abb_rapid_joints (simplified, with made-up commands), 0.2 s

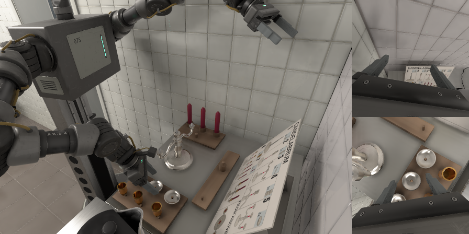R joints 79 55 -110 118 -40 -32 -68, 491 -280 936, 40 21 -89, 46 -89 0, 79. L joints 116 -22 132 31 47 3 46, 845 4 1371, 75 -40 -53, -46 -89 2, 110. Torso joints 855. Camera 742 -690 1507, -29 79 -54, 95 31 -5
T_ROB_R: MoveAbsJ [78.8,54.7,-109.8,118.3,-40.2,-31.6,-68.4], v10, fine, tool0;
T_ROB_R: g_MoveTo 78.5;
T_ROB_L: MoveAbsJ [115.9,-22.1,132.4,31.0,47.2,2.6,46.2], v10, fine, tool0;
T_ROB_L: g_MoveTo 110.0;
Set_torso [855.2];

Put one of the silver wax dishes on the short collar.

T_ROB_R: MoveAbsJ [76.1,54.2,-109.9,116.1,-37.2,-32.2,-71.3], v100, fine, tool0;
T_ROB_L: MoveAbsJ [115.9,-22.1,132.4,30.8,47.2,2.7,46.3], v10, fine, tool0;
